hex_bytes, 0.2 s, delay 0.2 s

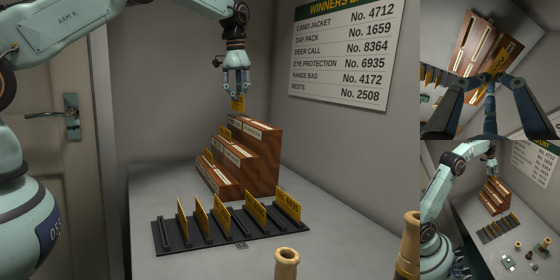R 94 94 932, 9 100 -2, 95 -8 29, 0, tips 0 -8 147, 7 4 146, -5 4 147. Base. Camera 364, 0 25 97, 100 -2 0

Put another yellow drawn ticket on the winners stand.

80582781F800800800FFF800800800800800800800800800800800800
